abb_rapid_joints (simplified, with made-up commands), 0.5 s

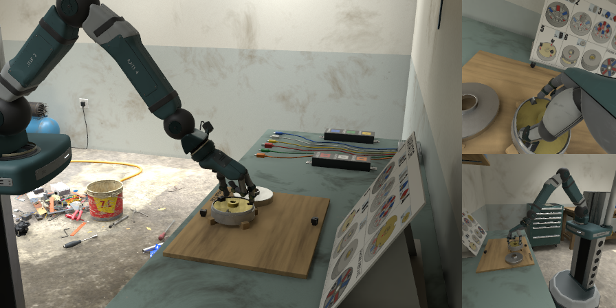R joints 3 33 112 -7 33, 652 0 889, 18 32 -93, 88 -48 0, 41, tips 15 9 125, 15 85 125, 7 43 74. Torso joints 601. Base. Camera 773 -1189 1382, -11 95 -31, 99 12 0
MoveAbsJ [3.0,33.2,112.0,-7.2,33.1], v10, fine, tool0;
g_MoveTo 40.7;
Set_thumb [14.8,8.6,124.7];
Set_index [15.4,85.2,125.2];
Set_middle [6.6,43.4,73.7];
Set_torso [601.0];
Set_base [0.0,0.0,0.0];

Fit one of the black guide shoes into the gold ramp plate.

MoveAbsJ [2.9,33.6,111.4,-6.1,30.8], v10, fine, tool0;
g_MoveTo 40.5;
Set_thumb [15.0,8.7,124.8];
Set_index [15.5,85.3,125.9];
Set_middle [6.6,43.5,73.2];
